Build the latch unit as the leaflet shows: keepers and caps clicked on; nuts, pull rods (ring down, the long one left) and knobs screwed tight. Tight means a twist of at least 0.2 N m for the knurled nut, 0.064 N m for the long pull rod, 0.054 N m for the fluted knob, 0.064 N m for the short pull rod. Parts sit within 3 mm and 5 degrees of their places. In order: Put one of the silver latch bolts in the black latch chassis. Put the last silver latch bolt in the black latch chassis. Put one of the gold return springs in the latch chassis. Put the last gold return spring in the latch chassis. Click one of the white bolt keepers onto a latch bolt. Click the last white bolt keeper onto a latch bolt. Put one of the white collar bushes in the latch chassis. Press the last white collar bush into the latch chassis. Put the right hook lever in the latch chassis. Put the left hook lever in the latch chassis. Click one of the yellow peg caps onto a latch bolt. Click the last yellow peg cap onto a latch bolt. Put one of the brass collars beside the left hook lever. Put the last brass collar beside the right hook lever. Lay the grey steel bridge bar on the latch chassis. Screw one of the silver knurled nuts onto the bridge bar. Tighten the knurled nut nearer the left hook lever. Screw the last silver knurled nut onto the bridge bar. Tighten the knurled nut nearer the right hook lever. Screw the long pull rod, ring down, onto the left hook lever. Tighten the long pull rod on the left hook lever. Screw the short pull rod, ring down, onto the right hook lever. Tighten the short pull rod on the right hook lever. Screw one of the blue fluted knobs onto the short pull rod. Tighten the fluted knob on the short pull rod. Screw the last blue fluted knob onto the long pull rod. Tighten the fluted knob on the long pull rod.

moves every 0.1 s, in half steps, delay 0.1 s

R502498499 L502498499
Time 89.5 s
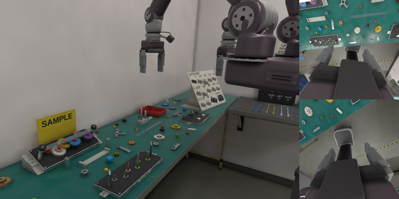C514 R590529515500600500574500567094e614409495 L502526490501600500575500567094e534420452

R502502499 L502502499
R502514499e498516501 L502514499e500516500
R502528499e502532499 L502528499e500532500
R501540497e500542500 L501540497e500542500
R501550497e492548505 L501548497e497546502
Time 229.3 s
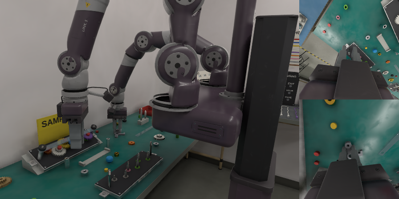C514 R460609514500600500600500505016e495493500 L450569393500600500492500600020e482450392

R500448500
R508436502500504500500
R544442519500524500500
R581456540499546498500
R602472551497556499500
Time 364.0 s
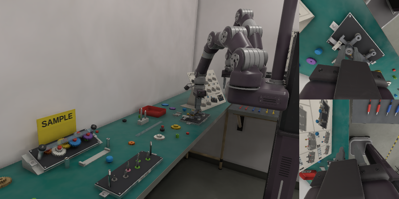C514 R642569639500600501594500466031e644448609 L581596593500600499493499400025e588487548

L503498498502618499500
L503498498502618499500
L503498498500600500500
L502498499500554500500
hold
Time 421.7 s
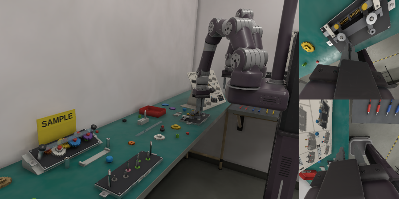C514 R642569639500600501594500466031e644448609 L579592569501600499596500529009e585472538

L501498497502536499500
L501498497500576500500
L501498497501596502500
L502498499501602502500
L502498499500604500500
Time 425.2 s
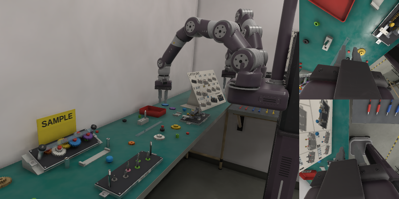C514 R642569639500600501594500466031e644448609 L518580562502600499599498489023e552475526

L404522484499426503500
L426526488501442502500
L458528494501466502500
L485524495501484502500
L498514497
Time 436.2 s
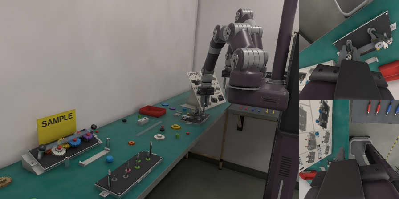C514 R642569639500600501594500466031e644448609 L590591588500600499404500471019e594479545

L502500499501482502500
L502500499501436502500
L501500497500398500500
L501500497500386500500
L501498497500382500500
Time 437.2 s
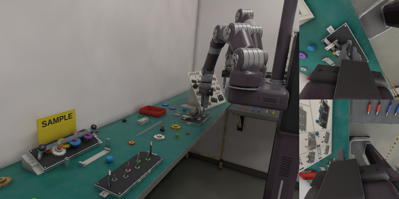C514 R642569639500600501594500466031e644448609 L590591588500600499537499407019e594479545

L501498497500382500500
L501498497500382500500
L502498499500382500500
L502498499500382500500
L501498497500382500500
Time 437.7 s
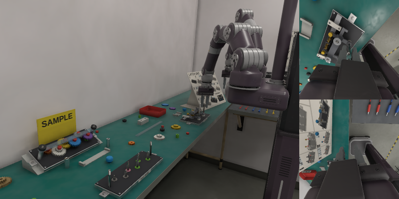C514 R642569639500600501594500466031e644448609 L590591588500600499598500482019e594479545

L501498497500382500500
L501498497500382500500
L501498497500382500500
L501498497500382500500
L499498498500382500500
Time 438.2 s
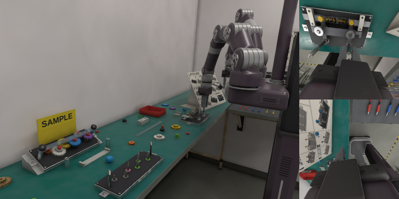C514 R642569639500600501594500466031e644448609 L590591588500600499559501581019e594479545

L499498498500382500500
L501498497500382500500
L501498497501382502500
L501498497501382502500
L502498499500382500500
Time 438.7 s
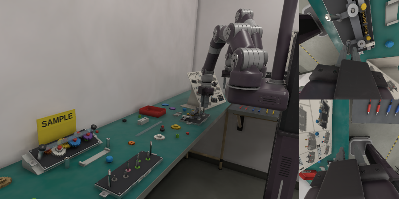C514 R642569639500600501594500466031e644448609 L590591588500600499444501583019e594479545

L501498497500382500500
L501498497501400502500
L501498497501446502500
hold
hold
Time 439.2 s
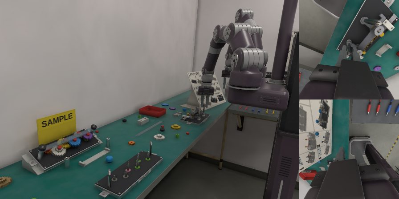C514 R642569639500600501594500466031e644448609 L590591588500600499402500517019e594479545

L501498497500500500481
hold
hold
hold
L501498497502504499500
L501498497502540499500
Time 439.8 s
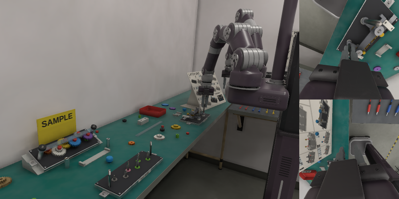C514 R642569639500600501594500466031e644448609 L590591588500600499402500517009e594479545

L501498497500588500500
L502500499500612500500
L502498499500616500500
L501498497500618500500
L501498497500618500500
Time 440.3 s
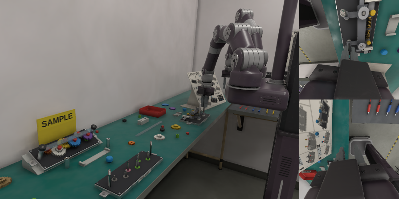C514 R642569639500600501594500466031e644448609 L590591588500600499432501574009e594479545

L501498497502618499500
L499498498502620499500
L499498498500618500500
L501500497500620500500
L501500497500618500500
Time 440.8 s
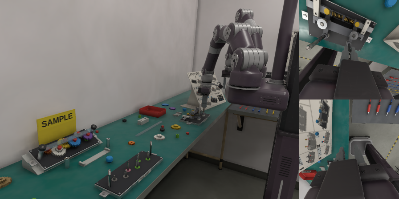C514 R642569639500600501594500466031e644448609 L590591588500600499547500588009e594479545

L501498497500618500500
L501498497500618500500
L501498497500618500500
L501498497500618500500
L501500497500618500500
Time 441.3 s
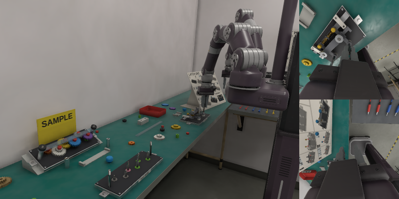C514 R642569639500600501594500466031e644448609 L590591588500600499600500507009e594479545

L501500497501618502500
L501498497501620502500
L501498497500618500500
L499498498500618500500
L500498500500618500500
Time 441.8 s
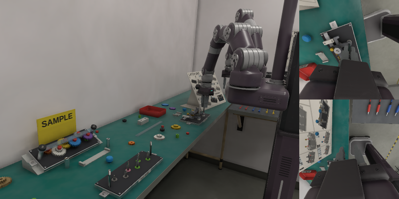C514 R642569639500600501594500466031e644448609 L590591588500600499540499408009e594479545

L502498499500618500500
L501498497502618499500
L501498497502618499500
L501498497502620499500
L501498497500616500500
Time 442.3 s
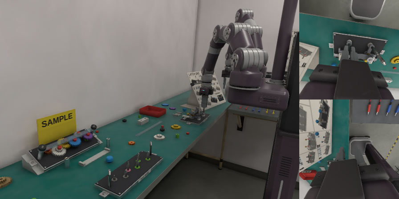C514 R642569639500600501594500466031e644448609 L590591588501600499435500424009e594479545

L501498497500578500500
L502498499502532499500
hold
hold
L501498497500500500515
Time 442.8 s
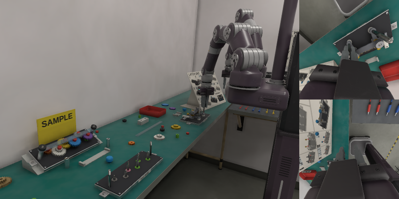C514 R642569639500600501594500466031e644448609 L590591588501600499404500472009e594479545

L501498497500500500510
L501498497500496500500
L501498497500460500500
L501500497500414500500
L501500497500388500500
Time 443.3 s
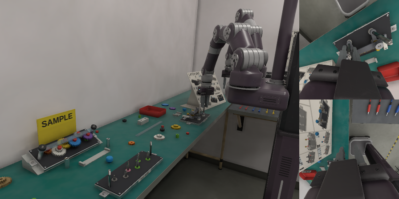C514 R642569639500600501594500466031e644448609 L590591588501600499408500461019e594479545

L501498497500382500500
L499498498500382500500
L501498497498382501500
L501498497498380501500
L501498497500382500500
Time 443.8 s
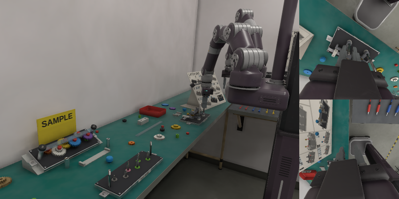C514 R642569639500600501594500466031e644448609 L590591588501600499493499400019e594479545

L501498497500382500500
L501498497500382500500
L501498497500380500500
L501498497500382500500
L501498497500382500500
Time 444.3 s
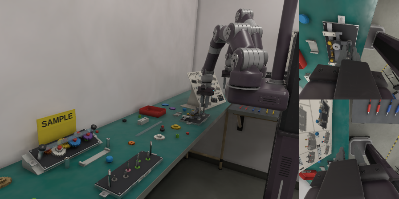C514 R642569639500600501594500466031e644448609 L590591588500600500580499441019e594479545

L501498497500382500500
L501498497500382500500
L501498497500382500500
L502500499500382500500
L502500499502380499500
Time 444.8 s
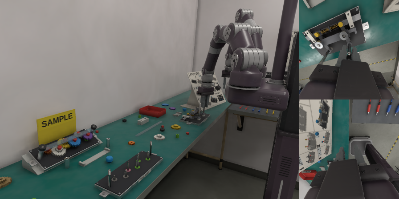C514 R642569639500600501594500466031e644448609 L590591588500600499583500555019e594479545

L501498497502382499500
L501496497500382500500
L501498497500382500500
L499498498500382500500
L499498498500382500500
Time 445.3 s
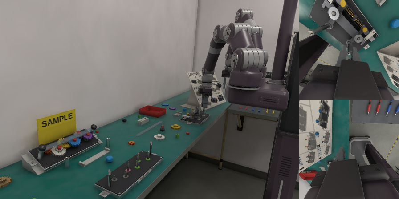C514 R642569639500600501594500466031e644448609 L590591588500600499486501599019e594479545

L501498497502382499500
L501498497502382499500
L501498497500384500500
L501500497500420500500
L501500497500468500500
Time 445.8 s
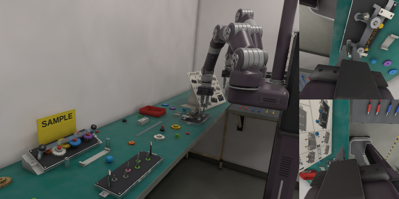C514 R642569639500600501594500466031e644448609 L590591588501600499405501532019e593479545

L501498497
hold
L501498497500502500481
hold
hold
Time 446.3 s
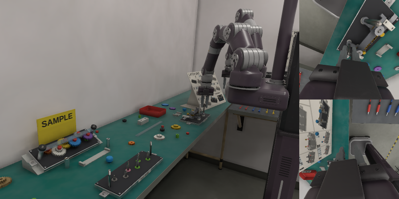C514 R642569639500600501594500466031e644448609 L590591588501600499402501518016e594479545

hold
L502498499500504500500
L502498499500540500500
L501498497500586500500
L501498497502610499500
